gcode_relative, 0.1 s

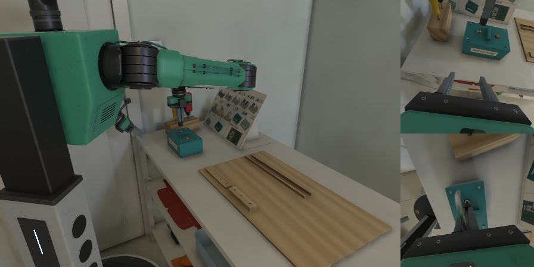R 558 -215 150, 0 0 -100, 61 -79 0, 6. L 454 -40 109, 43 -54 -72, -78 -62 0, 60. Base. Camera -644 -571 610, 90 19 -40, 20 -98 -3

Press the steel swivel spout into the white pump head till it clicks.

T1 G91 G1 X0.8 Y0.4 Z-2.9 A-0.1 B0.2 C0.1 S0.0
